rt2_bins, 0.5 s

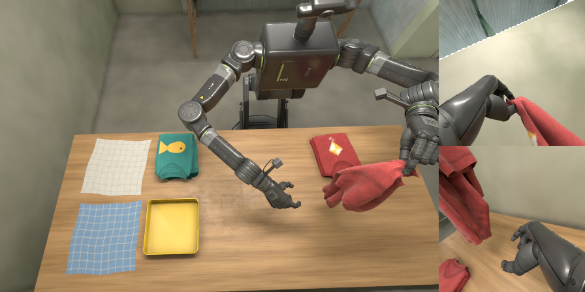R 576 -62 201, -20 74 -64, 97 25 0, 33, tips 15 14 125, 15 79 125, 6 44 74, -10 41 66, -21 39 60. L 604 92 551, 78 -37 -50, -45 22 -87, 0, tips 16 -39 123, 16 -56 125, 7 -45 63, -10 -43 56, -22 -42 51. Base. Camera 770 -342 1074, -42 1 -91, 4 100 -1

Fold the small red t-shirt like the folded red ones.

0 121 154 127 152 134 128 182 128 131 128 128 125 128 128 128 128 128 128 128 128 128 127 128 128 128 128 128 128 255 128 128 128 128 128 128 128 128 128 128 128 128 128 128 128 128 128 128
